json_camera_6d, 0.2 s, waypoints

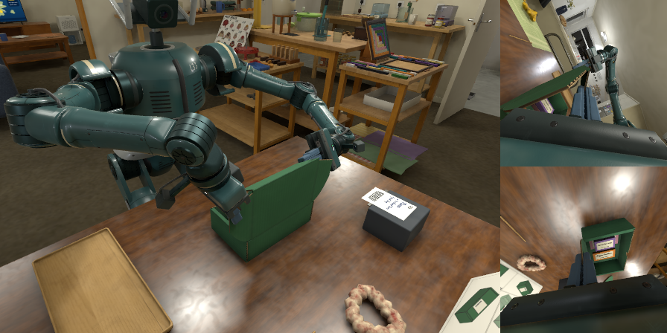R -32 96 576, 25 65 72, -64 -44 63, 2. L 134 -12 727, -66 30 -69, -36 -93 -6, 2. Base. Camera 1314, 2 -84 -54
{"right": {"position": [-0.032, 0.096, 0.576], "rotation": [-0.722, 0.620, -0.308, -0.644, -0.440, 0.626], "gripper": 0.002}, "left": {"position": [0.134, -0.012, 0.727], "rotation": [0.661, -0.208, -0.721, -0.363, -0.930, -0.065], "gripper": 0.002}, "base": [0.000, 0.000, 0.000]}

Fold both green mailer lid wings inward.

{"right": {"position": [-0.032, 0.097, 0.576], "rotation": [-0.723, 0.620, -0.305, -0.644, -0.446, 0.621], "gripper": 0.000}, "left": {"position": [0.134, -0.012, 0.727], "rotation": [0.665, -0.205, -0.718, -0.367, -0.927, -0.075], "gripper": 0.000}, "base": [0.000, 0.000, 0.000]}
